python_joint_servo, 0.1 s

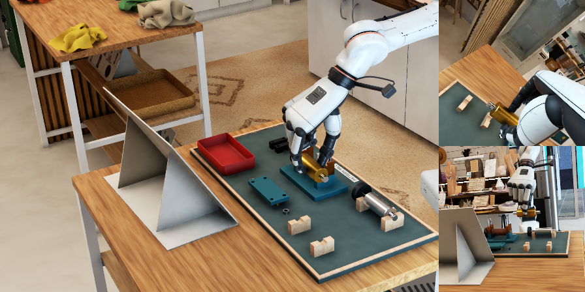R joints -34 12 74 -38 71 -1, 624 321 187, 3 -13 -99, 95 30 -1, 16, tips 22 41 176, 21 91 178, 10 64 89, -14 61 79, -31 59 72. Torso joints 334. Camera 969 1722 994, -9 -88 -46, -99 14 -8
arm.servo_j([-0.593, 0.215, 1.294, -0.662, 1.240, -0.023])
arm.gripper.move(0.016)
arm.move_thumb(0.022, 0.041, 0.176)
arm.move_index(0.021, 0.091, 0.178)
arm.move_middle(0.010, 0.064, 0.089)
arm.move_ring(-0.014, 0.061, 0.079)
arm.move_little(-0.031, 0.059, 0.072)
torso.move(0.334)

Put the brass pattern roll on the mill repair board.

arm.servo_j([-0.629, 0.268, 1.316, -0.667, 1.153, 0.075])
arm.gripper.move(0.001)
arm.move_thumb(0.025, 0.071, 0.166)
arm.move_index(0.027, 0.060, 0.167)
arm.move_ring(-0.014, 0.060, 0.079)
